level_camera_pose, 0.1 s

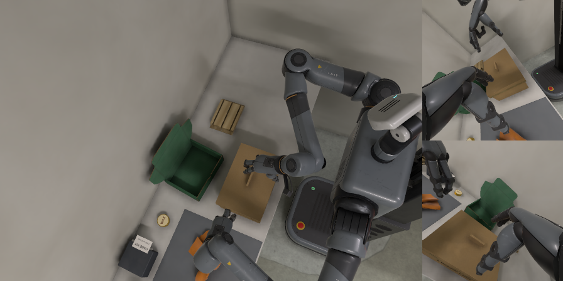R 13 1198 341, -7 100 1, -92 -7 38, 96, tips 17 -12 122, 29 105 124, 6 105 125, -13 40 66. L -118 1225 142, 0 100 1, -24 1 -97, 96, tips 17 11 122, 29 -105 124, 6 -106 125, -13 -40 67. Base. Camera 1468, -13 92 37, 99 14 0
R503799335493600501408493538096t500500500i500500500m500500500r500500500 L470806286500600501476501403096t500500500i500500500m500500500r500500500 B500500500

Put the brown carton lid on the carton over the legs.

done
